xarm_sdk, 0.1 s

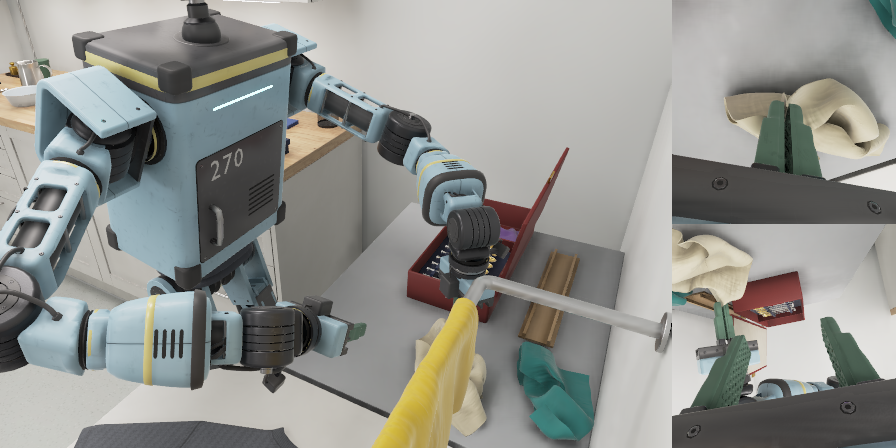R 415 -175 192, 1 84 -53, -100 1 -1, 60. L 553 35 93, 0 0 -100, 78 -63 0, 2. Base. Camera 747 -718 750, -45 73 -50, 86 51 -2
right.set_servo_cartesian([414.8, -175.0, 191.7, -178.7, 57.7, -89.4])
right.set_gripper_position(465)
left.set_servo_cartesian([553.4, 35.4, 93.3, -179.9, 0.2, 51.0])
left.set_gripper_position(19)
base.move(0.0, 0.0, 0.0)

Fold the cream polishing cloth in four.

right.set_servo_cartesian([414.7, -174.8, 191.5, -178.7, 57.6, -89.4])
left.set_servo_cartesian([542.6, 33.5, 123.3, -179.6, -0.2, 54.5])
left.set_gripper_position(0)
base.move(-0.1, 0.0, 0.0)
